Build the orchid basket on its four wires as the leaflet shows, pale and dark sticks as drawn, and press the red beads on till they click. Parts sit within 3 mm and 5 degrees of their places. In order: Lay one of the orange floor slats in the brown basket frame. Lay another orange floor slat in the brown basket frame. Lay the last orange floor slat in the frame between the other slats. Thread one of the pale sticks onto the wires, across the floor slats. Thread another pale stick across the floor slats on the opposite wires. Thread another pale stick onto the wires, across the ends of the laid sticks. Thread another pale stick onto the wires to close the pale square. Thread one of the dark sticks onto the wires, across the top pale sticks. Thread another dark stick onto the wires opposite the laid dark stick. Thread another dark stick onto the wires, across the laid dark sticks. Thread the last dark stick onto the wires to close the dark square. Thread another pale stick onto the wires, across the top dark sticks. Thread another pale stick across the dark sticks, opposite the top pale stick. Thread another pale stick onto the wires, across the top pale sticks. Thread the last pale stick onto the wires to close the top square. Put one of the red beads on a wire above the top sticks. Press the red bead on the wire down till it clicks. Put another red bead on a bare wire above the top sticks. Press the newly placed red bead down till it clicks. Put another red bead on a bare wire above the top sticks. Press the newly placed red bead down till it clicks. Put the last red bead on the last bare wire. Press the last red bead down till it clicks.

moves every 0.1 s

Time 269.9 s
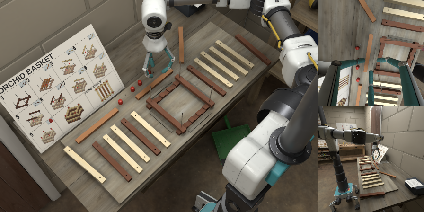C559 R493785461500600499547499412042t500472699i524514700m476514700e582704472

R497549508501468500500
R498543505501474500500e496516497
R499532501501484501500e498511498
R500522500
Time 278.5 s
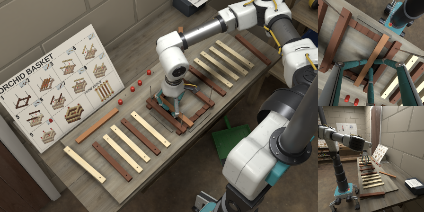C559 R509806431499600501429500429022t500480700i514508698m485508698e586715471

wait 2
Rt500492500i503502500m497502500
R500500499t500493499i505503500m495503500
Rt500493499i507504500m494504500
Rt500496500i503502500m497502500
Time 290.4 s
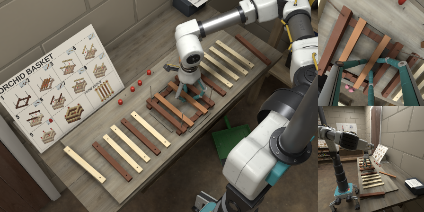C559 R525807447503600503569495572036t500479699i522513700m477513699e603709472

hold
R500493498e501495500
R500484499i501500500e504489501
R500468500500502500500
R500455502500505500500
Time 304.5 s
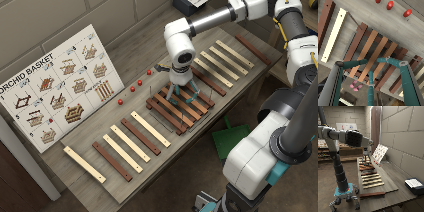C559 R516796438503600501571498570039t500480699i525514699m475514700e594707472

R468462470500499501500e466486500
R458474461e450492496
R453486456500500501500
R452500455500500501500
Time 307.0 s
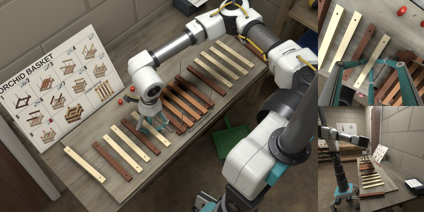C559 R489809413500600500571500571028t500482699i518512700m482512700e559716463

Rt500514496i498498499m502498499
Rt500514496i497495499m502495499
Rt500514495i496491498m503491498
Rt500514495i496487497m503487497
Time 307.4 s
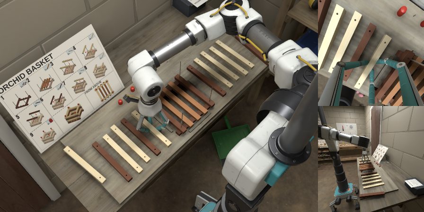C559 R489809413500600500571500571027t500486698i518514700m482514700e559716463

Ri495485496m505486497
Ri494485496m506485496
R500499499
hold
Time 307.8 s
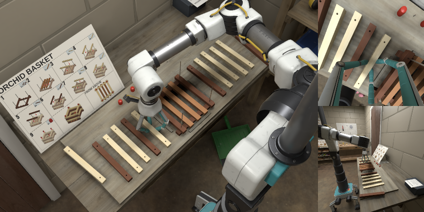C559 R489809413500600500571500571026t500484699i518511699m483511699e559716463

hold
R500492499
R500482499
R499465499
R500451498e502473506
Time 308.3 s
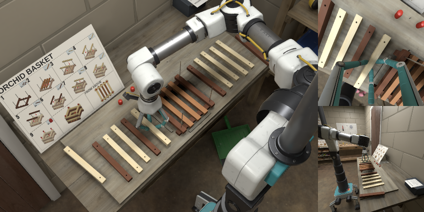C559 R489803413500600500571500571026t500484699i518511699m483511699e560713464

R500437498
R500431499500502500500
R502438502500510500500
R504450506500519499500
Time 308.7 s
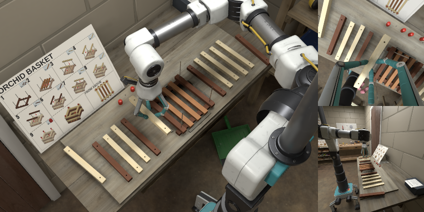C559 R489780413499600500573501568026t500484699i518511699m483511699e560701466

R507465511500526499500
R508475515500529499500
R511484522500533500500
R514491527500536500500
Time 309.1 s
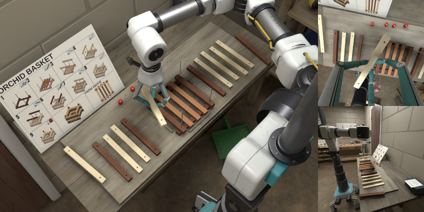C559 R492770419500600500592500539026t500484699i518511699m483511699e566697468

R516496531500538500500
R516498532501539499500e532498508
R516499532501540499500e532497507
R516499532501540499500e531497506
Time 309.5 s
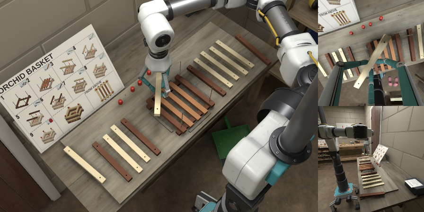C559 R498769431500600500600500491026t500484699i518511699m483511699e577696471

R516499532500540500500
R516499532500539500500
R515498531501536500500
R514500527501531500500
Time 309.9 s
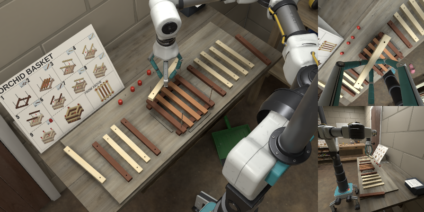C559 R504769443500600500583500445026t500484699i518511699m483511699e587696473

R511502521501521500500
R508504514500512500500
R504503507
hold
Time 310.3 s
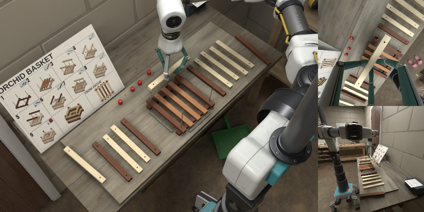C559 R507771450500600500571500429026t500484699i518511699m483511699e592696473

R500499499
hold
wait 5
R499499499
R497500501499500499500
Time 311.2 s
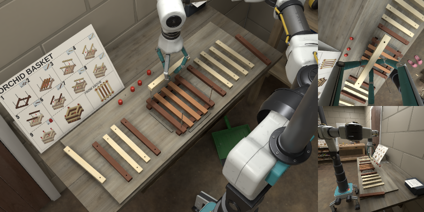C559 R507771450500600500571500429026t500484699i518511699m483511699e592696473

R496501502
R495502502499500498500
R495502503
R494501503499499499500
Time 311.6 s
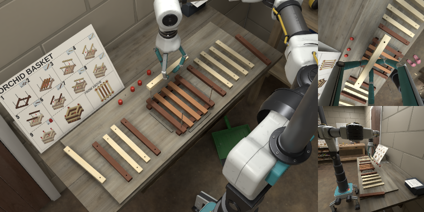C559 R505772451502600498571498429026t500484699i518511699m483511699e590697473

R494501503499499499500
R495501502
R497503500499500499500
R499504499
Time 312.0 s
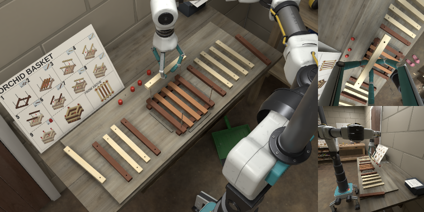C559 R503773452503600497571496430026t500484699i518511699m483511699e588698473

R500506499500500500500
R500506499
R500506498
R500505498
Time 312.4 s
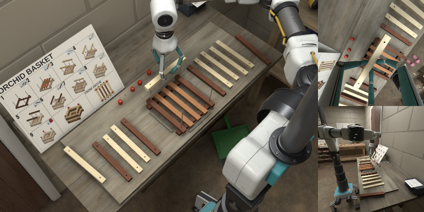C559 R503775453503600497571496430026t500484699i518511699m483511699e588699473

R500503498
hold
hold
hold
R500504498
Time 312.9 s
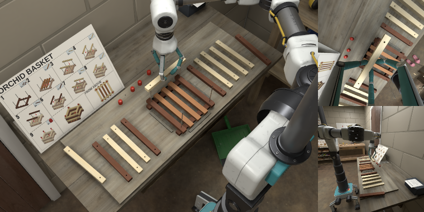C559 R503776452503600497571496430026t500484699i518511699m483511699e588699473

R500511499
R500522499
R500529499
R500535498e501513499
